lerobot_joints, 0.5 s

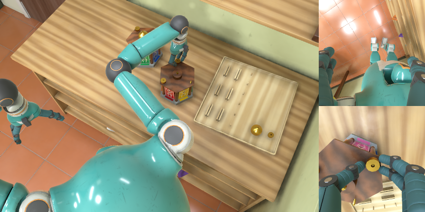R joints 114 8 103 98 88 94 163, 451 -464 144, 0 1 -100, 41 -91 -1, 24, tips 0 -21 145, 12 21 147, -12 20 146. L joints 130 72 -58 121 -47 106 -1, 300 146 377, 0 0 -100, 0 -100 0, 126, tips 0 75 145, 12 -74 147, -12 -74 147. Torso joints 437. Base. Camera -225 -51 1257, 41 -19 -89, -47 -88 -3
{"right_j1.pos": 114.1, "right_j2.pos": 7.9, "right_j3.pos": 103.3, "right_j4.pos": 98.3, "right_j5.pos": 88.0, "right_j6.pos": 93.6, "right_j7.pos": 163.2, "right_grip.pos": 19, "right_thumb_x.pos": 0.0, "right_thumb_y.pos": -21.0, "right_thumb_z.pos": 145.3, "right_index_x.pos": 11.5, "right_index_y.pos": 20.5, "right_index_z.pos": 146.7, "right_middle_x.pos": -11.5, "right_middle_y.pos": 19.7, "right_middle_z.pos": 146.1, "left_j1.pos": 130.5, "left_j2.pos": 71.6, "left_j3.pos": -58.0, "left_j4.pos": 120.7, "left_j5.pos": -46.8, "left_j6.pos": 106.0, "left_j7.pos": -1.1, "left_grip.pos": 100, "left_thumb_x.pos": 0.0, "left_thumb_y.pos": 75.1, "left_thumb_z.pos": 145.4, "left_index_x.pos": 11.5, "left_index_y.pos": -74.1, "left_index_z.pos": 146.5, "left_middle_x.pos": -11.5, "left_middle_y.pos": -74.1, "left_middle_z.pos": 146.5, "t1.pos": 437.1, "forward.pos": 0.0, "left.pos": 0.0, "turn_left.pos": 0.0}

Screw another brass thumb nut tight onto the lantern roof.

{"right_j1.pos": 115.1, "right_j2.pos": 8.1, "right_j3.pos": 104.3, "right_j4.pos": 98.4, "right_j5.pos": 87.0, "right_j6.pos": 92.4, "right_j7.pos": 97.3, "right_grip.pos": 20, "right_thumb_x.pos": 0.0, "right_thumb_y.pos": -21.4, "right_thumb_z.pos": 145.3, "right_index_x.pos": 11.5, "right_index_y.pos": 20.7, "right_index_z.pos": 146.7, "right_middle_x.pos": -11.5, "right_middle_y.pos": 19.7, "right_middle_z.pos": 146.0, "left_j1.pos": 130.4, "left_j2.pos": 71.5, "left_j3.pos": -58.1, "left_j4.pos": 120.7, "left_j5.pos": -46.9, "left_j6.pos": 106.0, "left_j7.pos": -1.2, "left_grip.pos": 100, "left_thumb_x.pos": 0.0, "left_thumb_y.pos": 75.2, "left_thumb_z.pos": 145.4, "left_index_x.pos": 11.5, "left_index_y.pos": -74.1, "left_index_z.pos": 146.5, "left_middle_x.pos": -11.5, "left_middle_y.pos": -74.1, "left_middle_z.pos": 146.5, "t1.pos": 437.3, "forward.pos": -0.1, "left.pos": 0.0, "turn_left.pos": 0.0}
